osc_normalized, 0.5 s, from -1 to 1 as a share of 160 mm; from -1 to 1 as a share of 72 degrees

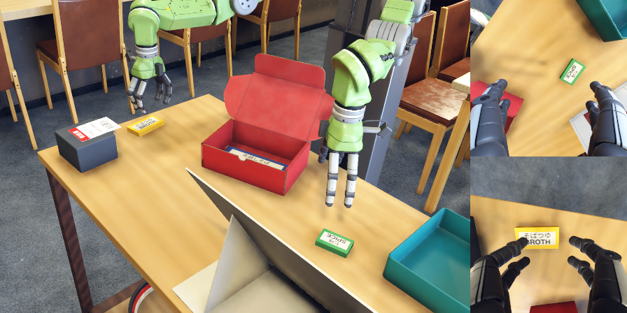R 602 -242 75, 0 0 -100, -98 -19 0, 65, tips 19 -40 146, 18 41 147, -18 40 146, -18 -41 147. L 533 374 127, 0 -1 -100, 70 71 0, 126, tips 19 74 146, 18 -74 147, -18 -74 147, -18 74 147. Base. Camera 1193 782 672, -56 -61 -56, -75 66 4

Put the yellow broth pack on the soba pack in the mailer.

[0.149, 0.022, -0.006, 0.000, 0.001, -0.007, -0.03, 0.000, 0.000, 0.000, 0.000, 0.000, 0.000, 0.000, 0.000, 0.000, 0.000, 0.000, 0.000, -0.002, 0.000, 0.001, 0.000, 0.000, 0.000, -1.00, 0.000, 0.000, 0.000, 0.000, 0.000, 0.000, 0.000, 0.000, 0.000, 0.000, 0.000, 0.000, 0.000, 0.000, 0.000]
